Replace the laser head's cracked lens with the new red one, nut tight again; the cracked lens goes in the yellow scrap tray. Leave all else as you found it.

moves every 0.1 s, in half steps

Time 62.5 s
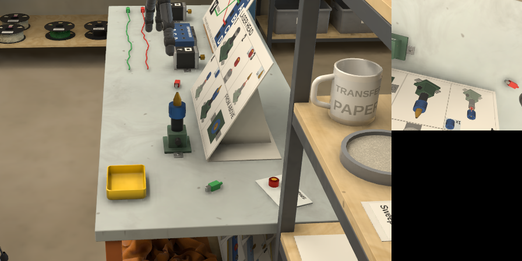C529 R481653664500600501473499596152t500408677i515590678m485590678e421547573

R497498502t500501500i500499500m500499500
R498498497500510500500t500509500i500491500m500491500
R499498491499528498500t500512500i500488500m500488500
R501498483499538498500t500511500i500489500m500489500
R503500477500540500500t500509499i500490499m500490499
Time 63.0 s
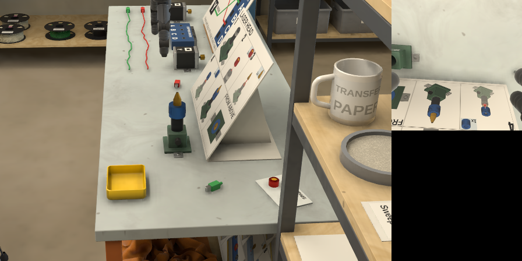C529 R481654661500600500494500600134t500421677i515578679m485578679e422548571

R506500471500540500500t500507500i500489500m500489500e501512478
R507500465499540498500t500506500i500489500m500489500
R507498458499540498500t500506500i500489500m500489500
R509502453500540500500t500507500i500489500m500489500
R509502450500538500500t500507500i500489500m500489500
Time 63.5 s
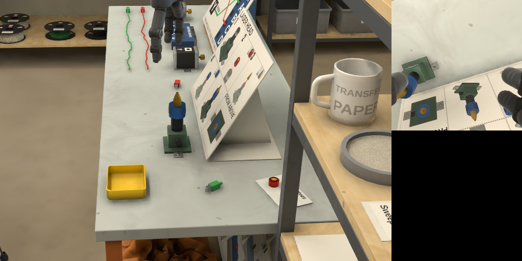C529 R484655649500600500533499595107t500431677i515561678m485561678e421552562

R511504449498538501500t500508500i500489500m500489500e495516468
R511504449500540500500t500508500i500488500m500488500e487502475
R509504450499540498500t500509500i500488500m500488500e479492477
R509504450499540498500t500509500i500488500m500488500e485500476
R509504450500540500500t500509500i500488500m500488500
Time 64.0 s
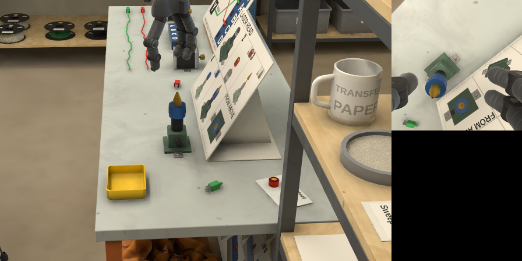C529 R488657635500600500566500575078t500443677i515544678m485544678e416553554

R511508449500540500500t500509500i500495500m500495500
R509512450499540498500t500510500i500495500m500495500
R508512455497540499500t500511500i500497500m500497500
R506510464498538501500t500512500e500518481
R506512471500540500500t500503499i500495499m500495499e500518481
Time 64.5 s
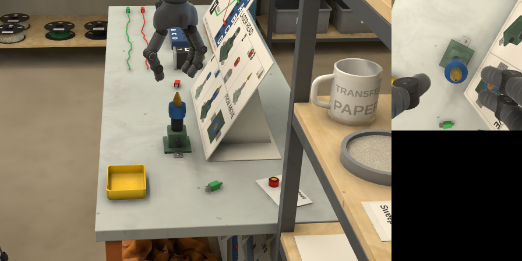C529 R491661622499600500589500545056t500459677i515537678m485537678e415559545

R504512479499540498500t500509498i500491498m500491498e501520483
R501512486499540498500t500503499i500498499m500498499e506520487
R499512494499538498500t500502500i500502500m500502500e508520490
R499506498500528500500t500499501i500505501m500505501e507514496
R498500501500512500500
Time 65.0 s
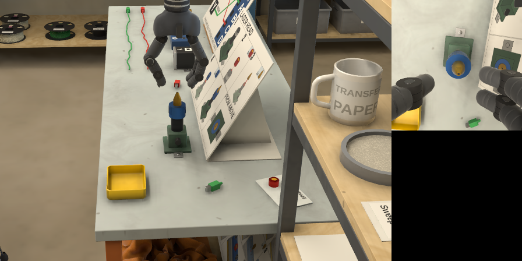C529 R491664619500600500599500514051t500462676i515536678m485536678e416563542

hold
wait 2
R497498502
hold
R495496503
R493494504
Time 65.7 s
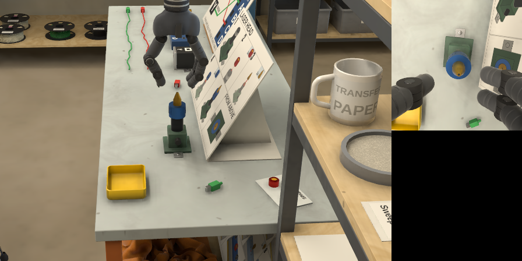C529 R491664619500600500599500514052t500462677i515536678m485536678e416563542

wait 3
R498498501
hold
Re506500499
Re508496498
Re508494498
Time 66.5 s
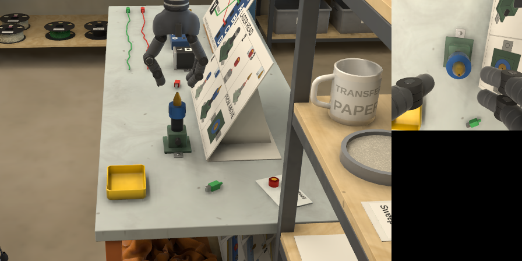C529 R491664619500600500599500514052t500462677i515536678m485536678e416562542

Re508494498
Re509492495
Re510490494
R497498502e511488495
Re511486495
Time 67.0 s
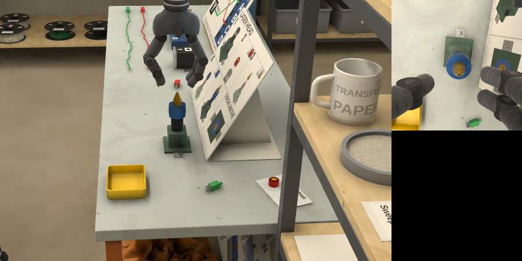C529 R491664619500600500599500514052t500462677i515536678m485536678e418558541

Re511486495
Re511484495
Re511484495
Re511484495
Re511484495
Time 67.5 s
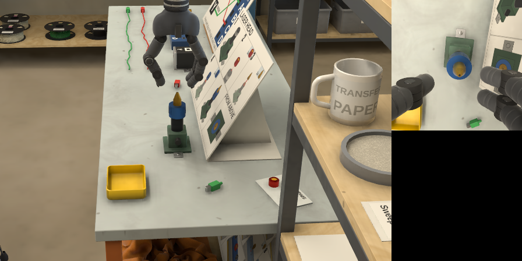C529 R491664619500600500599500514052t500462677i515536678m485536678e421552541

Re512484497
Re512484497
Re512484497
R498496501e512484497
Re512484497
